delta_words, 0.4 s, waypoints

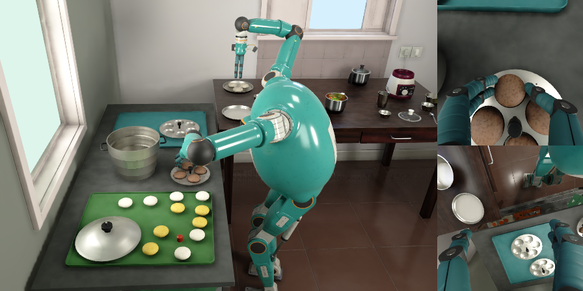R 122 715 1987, 0 100 0, -16 0 -99, 126, tips 0 -75 146, 12 74 147, -12 74 147. L -126 1014 1559, -16 85 50, 98 10 15, 46, tips 0 32 145, 12 -28 146, -12 -33 146. Base. Camera 1046, 1 51 86, 100 -2 0

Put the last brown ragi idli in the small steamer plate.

R right 0 L down 1 near 1 tipaway 0 open 5t500503500i500497500m500496500 B500500500
